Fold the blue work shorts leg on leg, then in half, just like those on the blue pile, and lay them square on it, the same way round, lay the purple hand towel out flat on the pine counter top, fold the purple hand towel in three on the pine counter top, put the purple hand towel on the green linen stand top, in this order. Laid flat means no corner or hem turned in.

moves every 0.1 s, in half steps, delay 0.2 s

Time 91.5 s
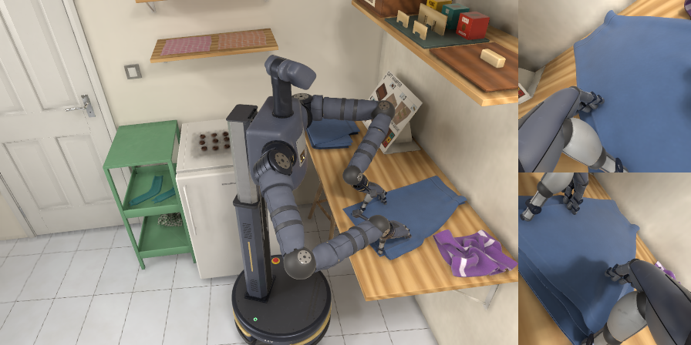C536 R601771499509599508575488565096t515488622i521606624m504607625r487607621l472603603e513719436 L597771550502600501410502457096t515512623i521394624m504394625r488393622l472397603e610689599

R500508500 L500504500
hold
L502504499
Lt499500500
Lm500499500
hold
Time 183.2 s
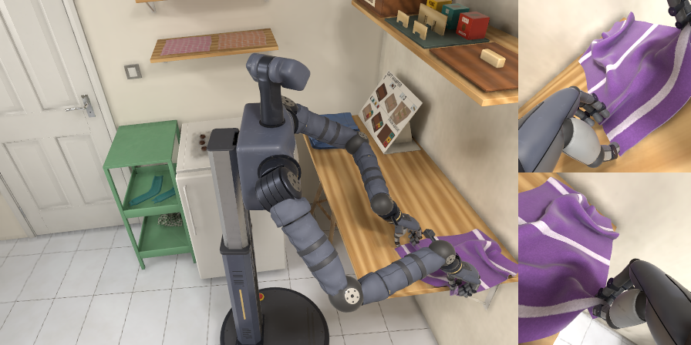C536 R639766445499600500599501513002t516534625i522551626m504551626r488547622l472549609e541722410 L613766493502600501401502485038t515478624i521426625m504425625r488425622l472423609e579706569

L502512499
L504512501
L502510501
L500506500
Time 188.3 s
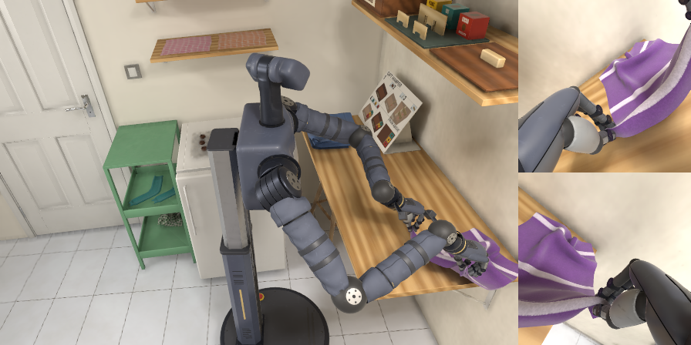C536 R641741446512599501598488514002t516534625i522551626m504551626r488547622l472549609e543717406 L618747496514599503403514482000t517462625i523449626m508449626r488453622l472451609e583698571

R519418516500498485500 L541414530504504484500e512450528
R519422518502500485500 L543416530504502484500e510450528
R520426520502500483500 L546420531502502485500
R520432522502498483500 L546424533502504485500
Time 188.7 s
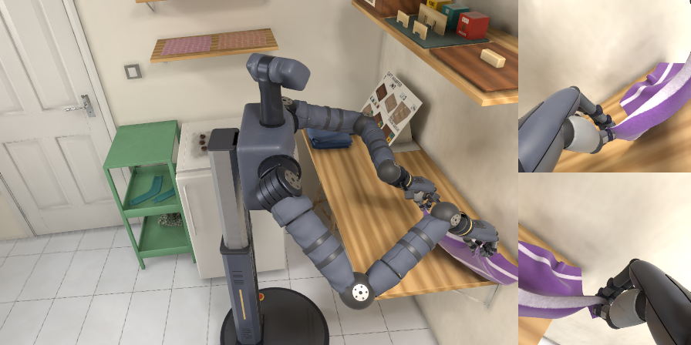C536 R646722448523597501596477515002t516535625i522551626m504551626r488547622l472549609e548713406 L627727501525597505404525485000t517461625i523449626m508449626r488453622l472451609e586687577

R521436523500498485500 L547428537502504485500
R521440525500500485500 L547432537504504484500
R522444527502500483500 L546436540504502484500
R522446527502500483500 L543442538502502485500e495468535
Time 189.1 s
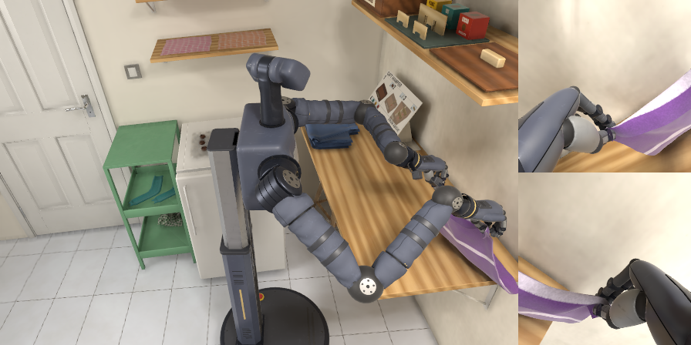C536 R650707453534594503593466515001t516535625i522552626m504551626r488547622l472549609e553709409 L637710509535593506407536488000t517461625i523449626m508449626r488453622l472451609e587678584

R520450530502498485500 L541446539502504485500e493470535
R521454532502498485500 L539448539502504485500e491476536
R522458536500500484500 L537454540502504485500e490480534
R522462536500500484500 L535458538502502485500
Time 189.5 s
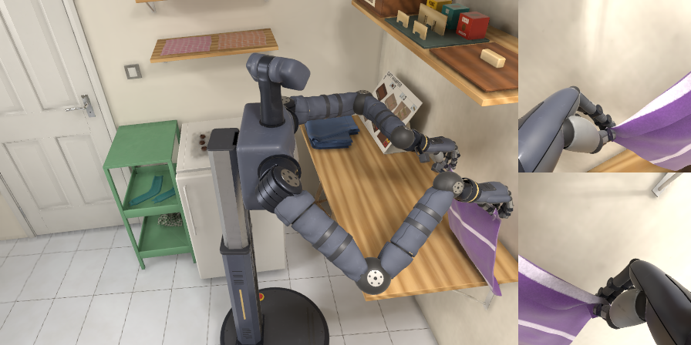C536 R656695459545589504588455515001t516535625i522552626m504552626r488547622l472549609e558707413 L647697517545589507412546492000t517461625i523449626m508449626r488453622l472451609e586671591

R524464537502498483500 L531464539504502484500
R524466537502498483500 L527464538504504484500
R522470538502500485500 L524470537502504485500
R520474538500500485500 L522472538502504485500
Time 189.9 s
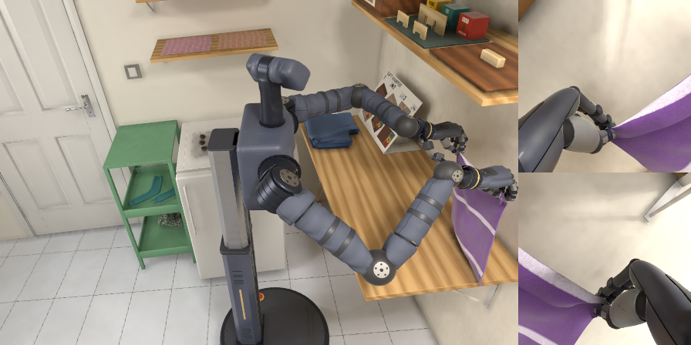C536 R661687466555583505582445515001t516535625i522552626m504552626r488547622l472549609e563706419 L655688525555583508417555494000t517461625i523449626m508449626r488453622l472451609e583668598

R520476538500500484500 L521476540502504485500
R520478538502500483500 L519480539502504485500e482494534
R518482537502498483500 L518484537502502485500
R516484537502498483500 L516484537504502484500
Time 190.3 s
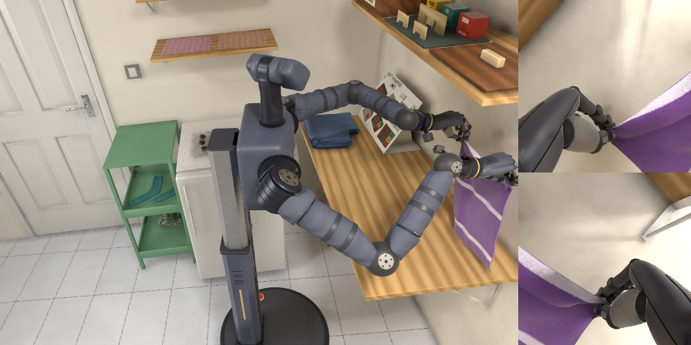C536 R666681475564577505575436515001t516536625i522552626m504552626r488547622l472549609e567705425 L661681533564576508423564498000t517461625i523449626m508449626r488453622l472451609e580667605

R514488536502500485500 L514486538504504484500
R512488536502500485500 L514488536502504485500
R512490536501500487500 L514492536501502489500
R511492534e510494522 L512492536500502494500
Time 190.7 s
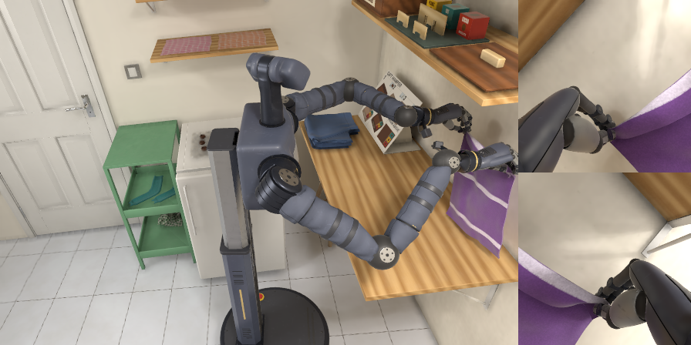C536 R670677483572569507567428515001t516536625i522553626m504552627r488547622l472549609e568706432 L665678541572569508431572502000t517461625i523448626m508448626r488453622l472451609e577667611

R511492534e516480512 L511492534
R511494532499500498500e517476508 L511492532499500498500
R508496531e512484513 L509494533
R506498530 L506496530
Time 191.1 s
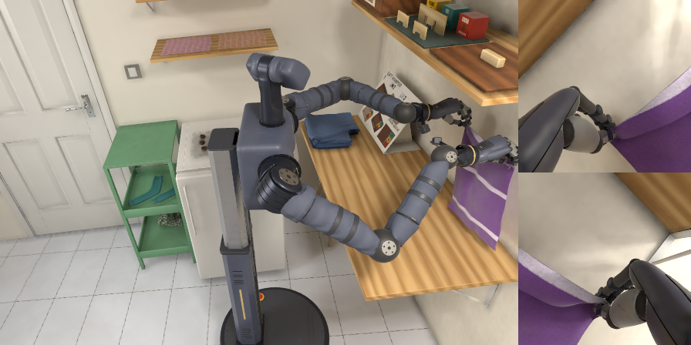C536 R673675490576565507563424515001t516536625i522553626m504552627r488547622l472549609e571705437 L668676549576565507435576503000t517461625i523448626m508448626r488453622l472451609e573668616

R503498518 L503498518
L502500506
hold
hold
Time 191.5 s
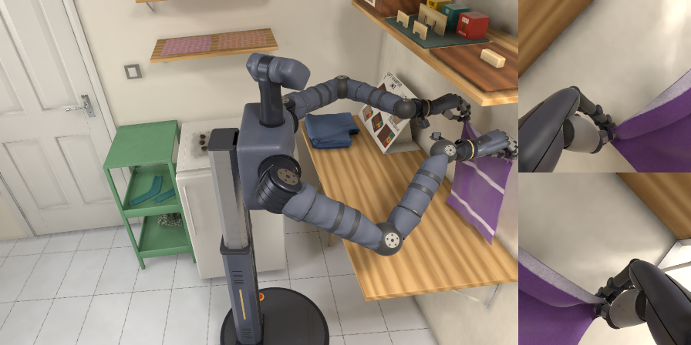C536 R675675496576564507563424515001t516536625i522553626m504552627r488547622l472549609e573703440 L669675555576564507435576503000t517461625i523448626m508448626r488453622l472451609e571668619

hold
hold
hold
hold
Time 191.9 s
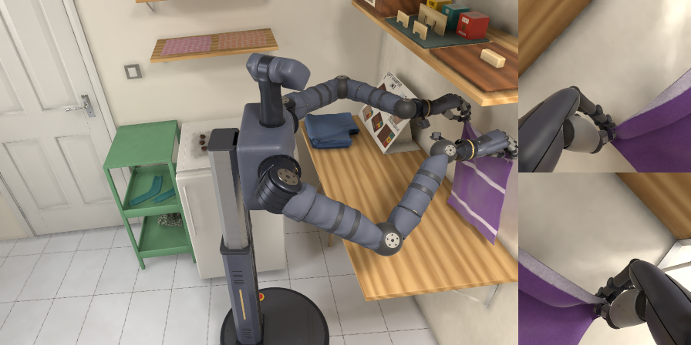C536 R675674496576564507563424515001t516536625i522553626m504552627r488547622l472549609e573703440 L669675555576564507435576503000t517461625i523448626m508448626r488453622l472451609e571668619

hold
hold
hold
hold
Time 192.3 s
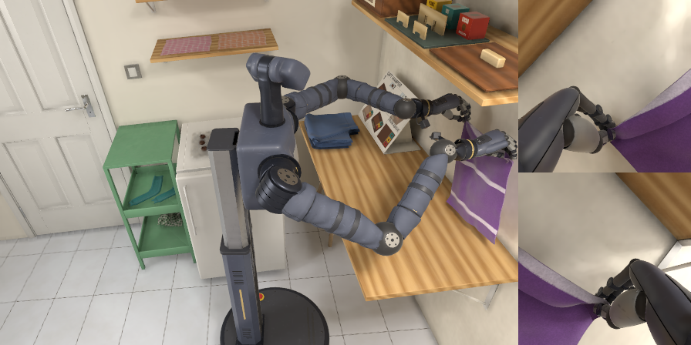C536 R675674496576564507563424515001t516536625i522553626m504552627r488547622l472549609e573703440 L669675555576564507435576503000t517461625i523448626m508448626r488453622l472451609e571668619

hold
hold
hold
hold
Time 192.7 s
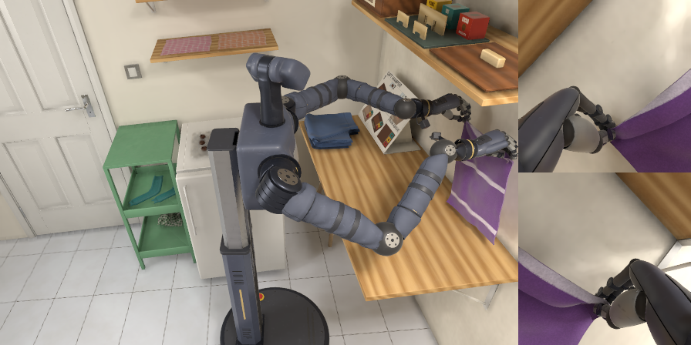C536 R675674496576564507563424515001t516536625i522553626m504552627r488547622l472549609e573703440 L669675555576564507435576503000t517461625i523448626m508448626r488453622l472451609e571668619

hold
hold
hold
hold
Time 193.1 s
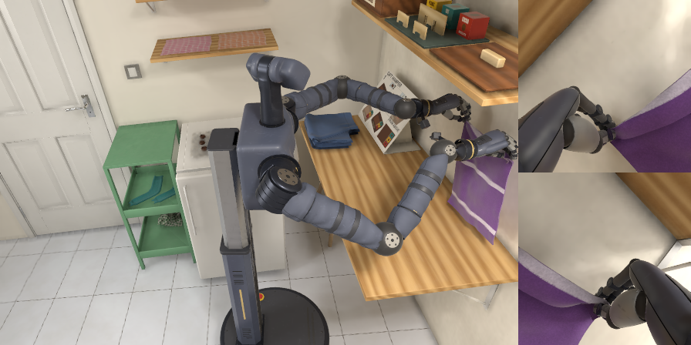C536 R675674496576564507563424515001t516536625i522553626m504552627r488547622l472549609e573703440 L669675555576564507435576503000t517461625i523448626m508448626r488453622l472451609e571668619

hold
hold
hold
hold
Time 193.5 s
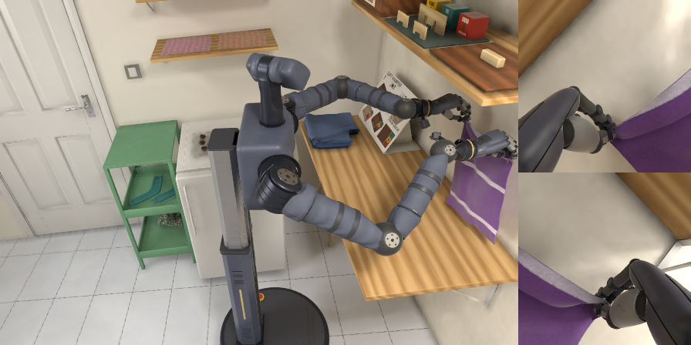C536 R675674496576564507563424515001t516536625i522553626m504552627r488547622l472549609e573703440 L669675555576564507435576503000t517461625i523448626m508448626r488453622l472451609e571668619

hold
hold
hold
hold
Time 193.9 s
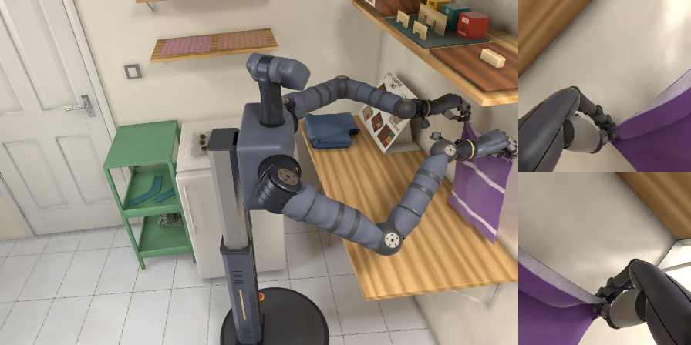C536 R675674496576564507563424515001t516536625i522553626m504552627r488547622l472549609e573703440 L669675555576564507435576503000t517461625i523448626m508448626r488453622l472451609e571668619

R516514500 L513504503
R533530501502498499500 L531510506
R542542503 L539516506e512498484
R540542502 L539518506e514500482
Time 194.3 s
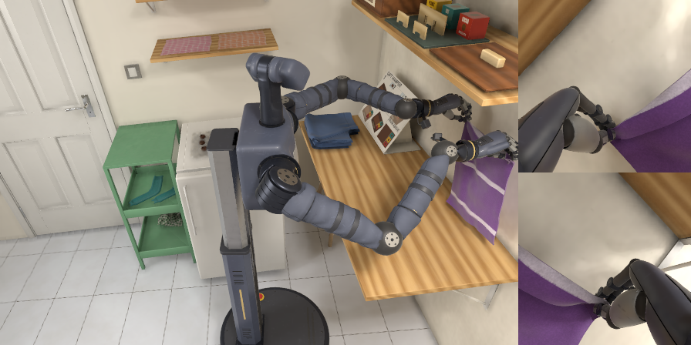C536 R677676496576564507563424515001t516536625i522553626m504552627r488547622l472549609e573703441 L671676555576564507435576503000t517461625i523448626m508448626r488453622l472451609e571668619

R530540502500500500500 L530518504
R513538501 L513522501
R478540495501502504500 L477530500499498504500
R446544492501502510500 L448540497496496509500
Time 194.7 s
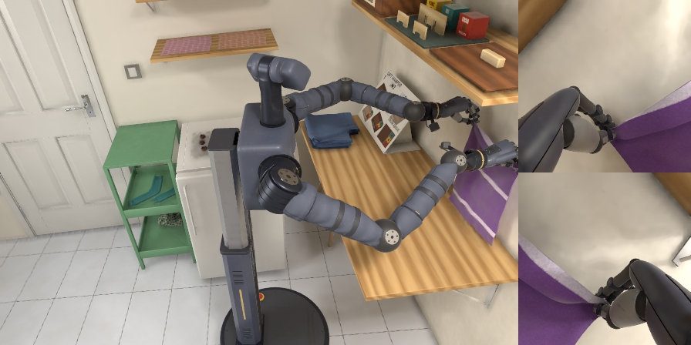C536 R685685497576564508563424515001t516536625i522553626m504552627r488547622l472549609e573704444 L679680556576565507435576503000t517461625i523448626m508448626r488453622l472451609e573669616

R431546489501502512500 L432544495497498511500
R431548489499502513500e468538467 L430546494499500513500e481508524
R436550492499500513500 L434548495499500513500e481506522
R438550494498500515500 L437550496499498513500e482510519
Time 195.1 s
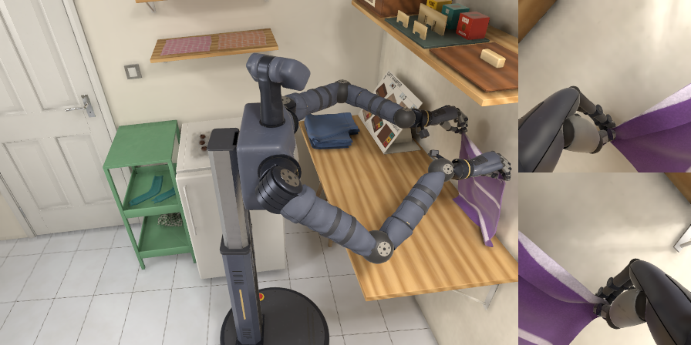C536 R674695495572569508568428513001t516536625i522553626m504552627r488547622l472549609e568712441 L668689555572569507430572501000t517461625i523448626m508448626r488453622l472451609e571673619

R438550492498500515500 L439550496499500513500e484512517
R436550492497500513500 L439550496500500515500e485514514
R438548492499500513500 L438550494498500515500e487512512
R440548491500500515500 L439548496497500513500e487508512
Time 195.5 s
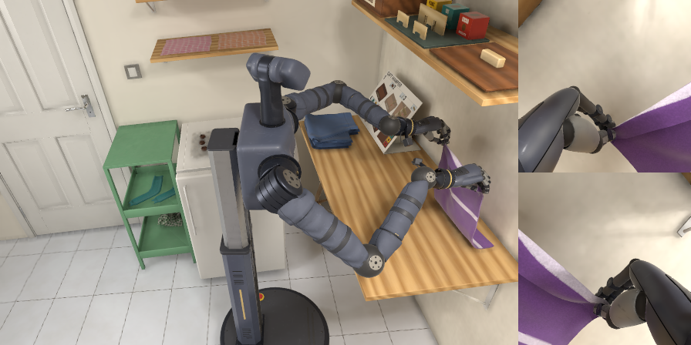C536 R662705494566575507574434514001t516536625i522553626m504552627r488547622l472549609e561719435 L656698554566575507425566500000t517461625i523448626m508448626r488453622l472451609e567675623

R440550493498500515500t504540479 L441548495500500515500e488514509
R442550493498500515500 L443548495500500515500e489516507
R443548495498500515500 L443548495500500515500e489516507
R443548495498500515500 L443548495500500515500e491512506
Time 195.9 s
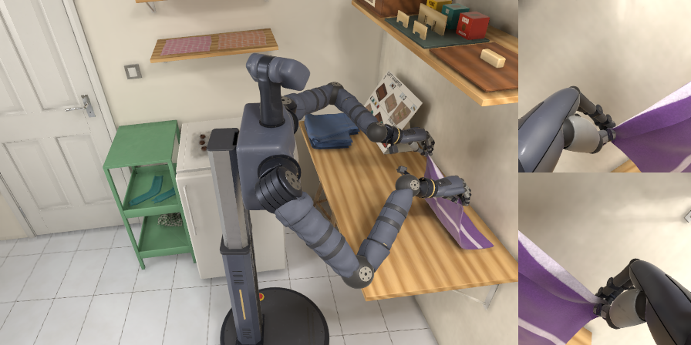C536 R646717493557582506581443515001t516536625i522552626m504552627r488547622l472549609e553725430 L641710553557582505418557499000t517461625i523448626m508449626r488453622l472451609e564678626

R444548492500500515500 L443546496500500515500
R446546492500500515500 L445546496500500515500
R447544494498500515500 L447546494498500515500
R449544495498500515500 L447546495498498515500
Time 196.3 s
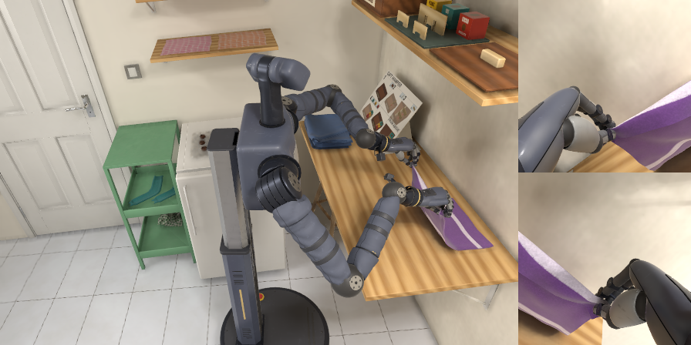C536 R634727491548587506586452515001t516536625i522552626m504552626r488547622l472549609e545729426 L628721552548587505412548499000t517461625i523448626m508449626r488453622l472451609e562681627

R453542496498500515500 L447544495500500515500
R457538495498500515500 L449544495500500515500e496510501
R457536495498500515500 L451544496498500515500
R460534496498500517500 L451544496498500517500
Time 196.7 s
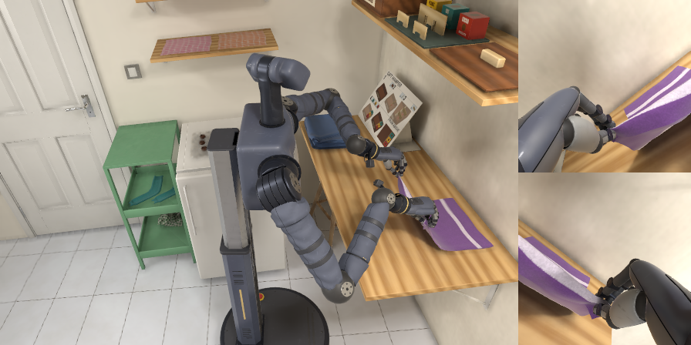C536 R623737490539592504591461516001t516536625i522552626m504552626r488547622l472549609e539733424 L616731550539592504408539498000t517461625i523448626m508449626r488453622l472451609e560685627

R460534496498500517500 L451544496498500517500
R462534496498500517500 L451542496498500517500
R462534496498500517500 L453542496498500517500
R464532495498500517500 L455540495498500517500
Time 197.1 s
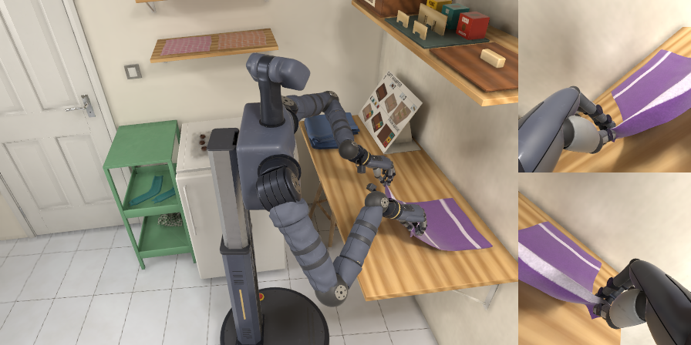C536 R614744490528596503595472516001t516536625i522552626m504552626r488547622l472549609e534734423 L605741549528596503404528498000t517461625i523448626m508449626r488453622l472451609e559688628

R464532495499500519500e494500491 L455540495499500519500e501510496
R465530495497500519500 L455540495499500521500
R468530496497498521500 L458538497499500521500
R468530496497498521500 L458538497497500521500
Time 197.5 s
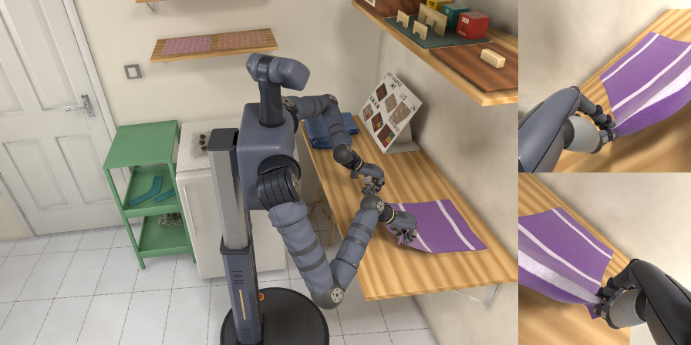C536 R605752489515599502598485516001t516536625i522552626m504552626r488547622l472549609e531735421 L595750548515599502401515497000t517461625i523448626m508449626r488453622l472451609e558691627

R468530496498500517500 L458538497498500517500
R468528496499500511500 L462536498499500511500
R479516497500500506500 L475522498
R493504498 L490508501501500502500
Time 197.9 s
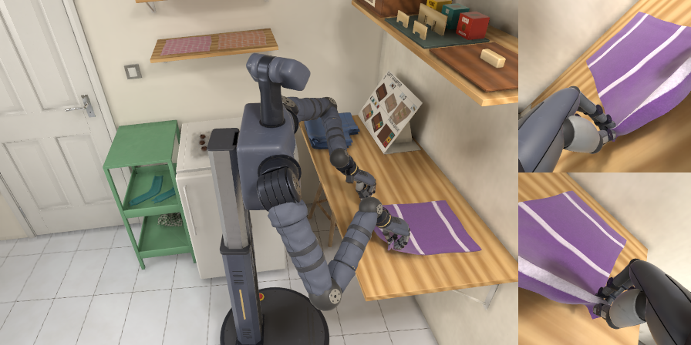C536 R598758488501600501599498517001t516536625i522552626m504552626r488547622l472549609e529736421 L586758547501600500400501497000t517461625i523448626m508449626r488453622l472451609e557694627

hold
hold
R502500499 L502498501
hold
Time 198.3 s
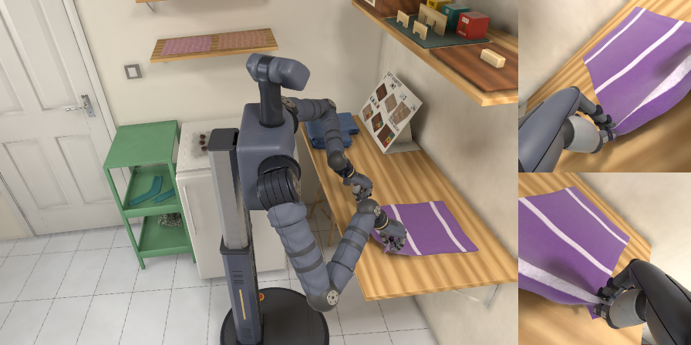C536 R596760488500600500599500517001t516536625i522552626m504552626r488547622l472549609e527736420 L583760547500600500400500497000t517461625i523448626m508449626r488453622l472451609e556696626

R502500499 L501500502
R502512499 L502514501
R504528501499502498500 L504528501e502506493
R506536500 L506536500
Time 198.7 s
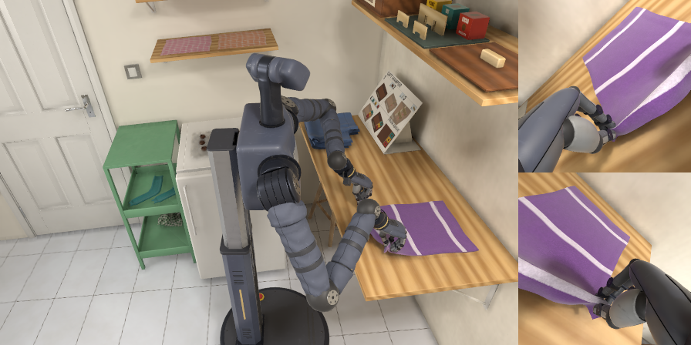C536 R596760488500600500599500517001t516536625i522552626m504552626r488547622l472549609e527736420 L583760547500600500400500497000t517461625i523448626m508449626r488453622l472451609e556696626

R506536500 L509536502
R504532499 L507532502
R501528498 L504526501
R499518498 L502516501
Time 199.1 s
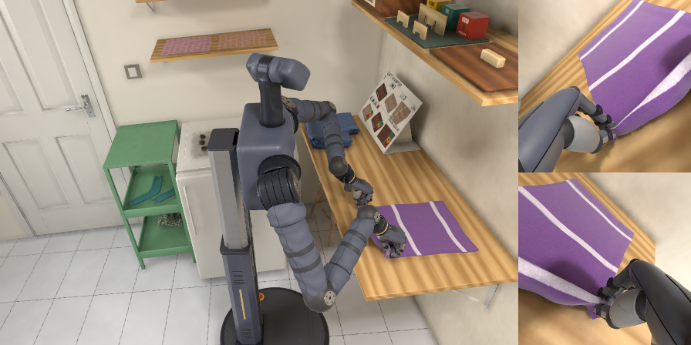C536 R597768488500600500599500516001t516536625i522552626m504552626r488547622l472549609e525737421 L585767547500600500400500497000t517461625i523449626m508449626r488453622l472451609e556698625

hold
hold
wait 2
R499504498 L500504500
R499506498
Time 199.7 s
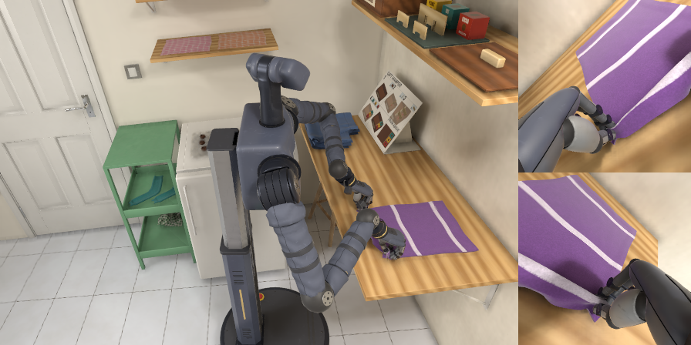C536 R597770488501600500599499516001t516536625i522552626m504552626r488547622l472549609e524738421 L585770547500600500400500497000t517461625i523449626m508449626r488453622l472451609e556700625

R501504498
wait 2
Rt504540480 Li495524488
R498502499t503533485i497482492m501493495r499505500l498504501 L498502501t502468484i496518492m497508495r499496500l499497501
R495502497t500509495i499503499m500510499r499514501l497516502 L496502501t500491495i498500498m496495499r499486501l498486501
R493504498t499483500i499520500m500521500r499529500l499528501 L494502500t498515500i499482500m497481500r499477500l499479501
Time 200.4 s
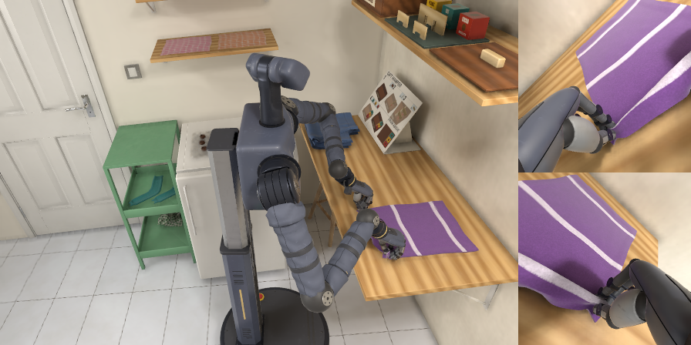C536 R597770488501600500599499516001t516536625i522552626m504552626r488547622l472549609e524738421 L585770547500600500400500497000t517461625i523449626m508449626r488453622l472451609e556700625

R491502498t499475500i500524499m500522499r500524500l502528499 L494502500t498521500i499480500m498478500r500476501l501479499
R491500498t500474500i499520498m500516499r501513499 L493502498t499523500i498481499m499482500r501487499l502488499
R491500498t500488500i500512499m500510500r501508499 L493500498t500510500i499491499m499493500r501494499l502493499
R492500500t500498500i500505500 L493498498t500502500m500499500
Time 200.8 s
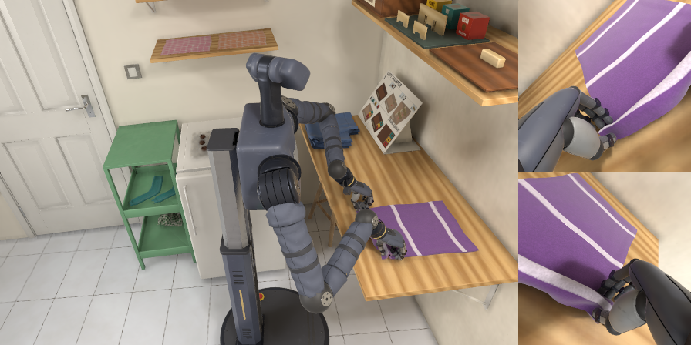C536 R596771488500600500599500516031t515524625i521569626m504571626r487573622l471575611e523738420 L584771547500600500400500497024t515472625i522434626m504432625r487431623l471430610e555700625

R492498500 L494498500
R492498500 L494500500t500499500i500501500
R492500500 L494502500t500499500
R492502500 L493502498
